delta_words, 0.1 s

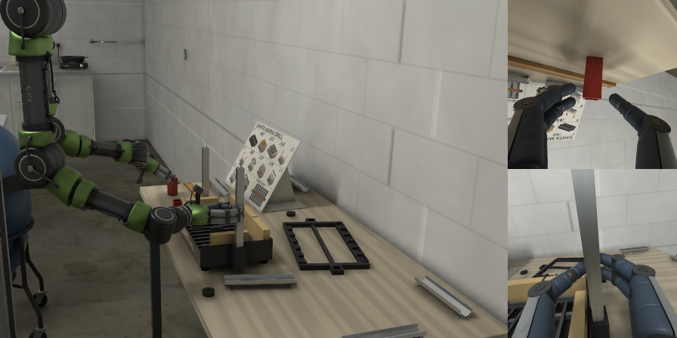R -34 543 1530, 96 0 27, 27 0 -96, 13, tips 0 -15 144, 12 16 146, -12 16 146. L -335 648 2205, 56 62 56, -70 0 71, 48, tips 0 33 145, 12 -32 146, -12 -32 147. Base. Camera 728, 1 26 96, 100 -2 0

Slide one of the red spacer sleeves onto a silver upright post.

R down 28 tipaway 0 close 13t500527486i500473486m500472486 L right 14 down 15 away 14 tipaway 0 close 6t500495499i500503500m500504500 B500500500
